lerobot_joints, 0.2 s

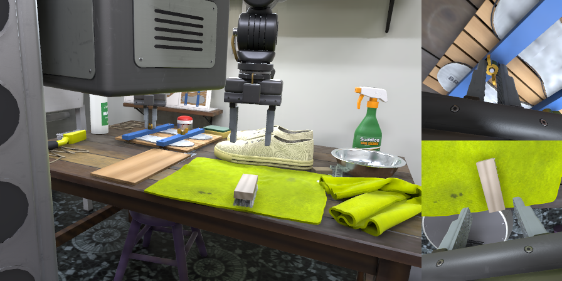R joints 106 5 -114 127 -62 -1 3, 367 -68 134, 0 0 -100, 43 -90 0, 60. L joints 93 43 -125 63 -61 16 -25, 580 498 48, -1 1 -100, 67 -75 -1, 16. Torso joints 421. Base. Camera -210 -432 291, 75 61 -24, 64 -77 4
{"right_j1.pos": 105.9, "right_j2.pos": 4.8, "right_j3.pos": -114.2, "right_j4.pos": 127.0, "right_j5.pos": -62.5, "right_j6.pos": -0.7, "right_j7.pos": 2.9, "right_grip.pos": 54, "left_j1.pos": 92.8, "left_j2.pos": 43.2, "left_j3.pos": -125.4, "left_j4.pos": 63.3, "left_j5.pos": -60.7, "left_j6.pos": 15.9, "left_j7.pos": -24.5, "left_grip.pos": 14, "t1.pos": 421.1, "forward.pos": 0.0, "left.pos": 0.0, "turn_left.pos": 0.0}

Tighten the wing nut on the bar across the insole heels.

{"right_j1.pos": 106.9, "right_j2.pos": 5.0, "right_j3.pos": -113.6, "right_j4.pos": 127.2, "right_j5.pos": -62.6, "right_j6.pos": 0.5, "right_j7.pos": 3.1, "right_grip.pos": 54, "left_j1.pos": 93.8, "left_j2.pos": 42.8, "left_j3.pos": -127.0, "left_j4.pos": 63.5, "left_j5.pos": -60.3, "left_j6.pos": 17.1, "left_j7.pos": -51.9, "left_grip.pos": 0, "t1.pos": 413.1, "forward.pos": 0.0, "left.pos": 0.0, "turn_left.pos": 0.0}
